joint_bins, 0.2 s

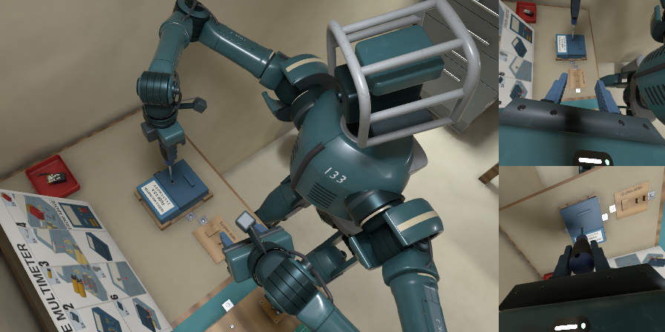R joints 111 48 -88 109 -71 101 -128, 405 -192 216, -1 2 -100, -18 98 2, 33. L joints 117 61 -88 121 -45 64 -28, 347 92 296, 1 -71 -71, -100 -1 0, 52. Torso joints 356. Base. Camera 496 311 970, -29 -44 -85, -91 41 10

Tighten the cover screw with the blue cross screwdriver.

125 128 128 130 125 127 120 0 128 128 128 128 128 128 128 121 128 128 128 128
